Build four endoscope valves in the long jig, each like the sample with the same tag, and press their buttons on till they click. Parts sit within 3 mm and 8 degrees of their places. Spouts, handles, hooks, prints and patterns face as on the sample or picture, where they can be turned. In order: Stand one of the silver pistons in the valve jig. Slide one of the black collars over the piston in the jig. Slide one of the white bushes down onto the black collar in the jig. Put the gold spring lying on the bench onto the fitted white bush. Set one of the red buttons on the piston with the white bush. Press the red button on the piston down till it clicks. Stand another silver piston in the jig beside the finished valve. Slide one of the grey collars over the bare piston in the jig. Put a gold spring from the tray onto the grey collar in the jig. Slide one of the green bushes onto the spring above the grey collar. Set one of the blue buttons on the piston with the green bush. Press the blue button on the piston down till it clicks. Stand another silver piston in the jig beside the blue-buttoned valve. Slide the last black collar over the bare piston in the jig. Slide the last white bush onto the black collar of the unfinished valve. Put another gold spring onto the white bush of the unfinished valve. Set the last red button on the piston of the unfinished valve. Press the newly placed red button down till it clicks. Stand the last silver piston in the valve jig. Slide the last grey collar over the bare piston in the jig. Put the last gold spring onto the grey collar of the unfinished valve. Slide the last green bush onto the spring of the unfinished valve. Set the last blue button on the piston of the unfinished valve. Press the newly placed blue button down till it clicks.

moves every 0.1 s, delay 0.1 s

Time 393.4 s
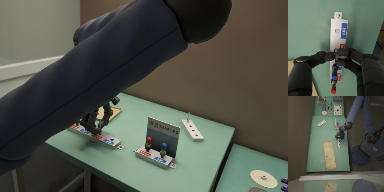C522 R467617442500600500450500413001t500486658i515513660m485508659e519498349

R499501499
R499501499
R499501499
R499501499
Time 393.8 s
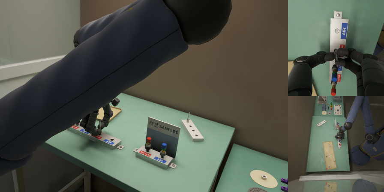C522 R467618441500600500450500413001t500486658i515513660m485508659e519499349

hold
hold
hold
R499502499
R499505499
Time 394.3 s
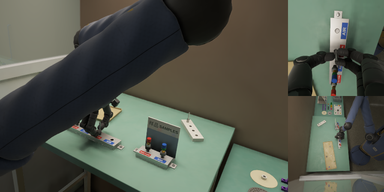C522 R467618441500600500450500413001t500486658i515513660m485508659e519499350

R499504499
R499502499t500502499i500495497
hold
hold
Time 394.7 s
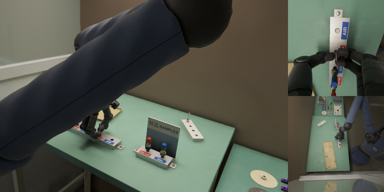C522 R467621442500600500450500413001t500486659i515512660m485508659e520500351

R500500499i500497499
Rt500501500i500499500
R500499499t500499500i500501500m500501500
R499497499t500498500i500502500m500503500
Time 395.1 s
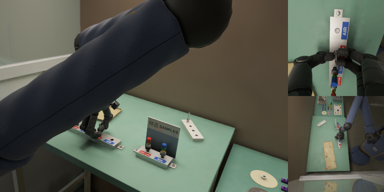C522 R467621442500600500450500413002t500486659i515513660m485508659e520500351

R499490499t500496500i500504500m500504500e496495495
R499480499t500495500i500505500m500505500
R498469499500499500500t500491500i500510500m500513501
R497463503500497500500i500508500
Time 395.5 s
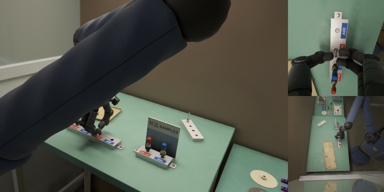C522 R467613442500600500450500413013t500480659i515518660m485514659e517496347

R490470518500492500500
R483481534500485500500
R478491543500481500500e493496548
R477495545500481500500m500501500e498505553
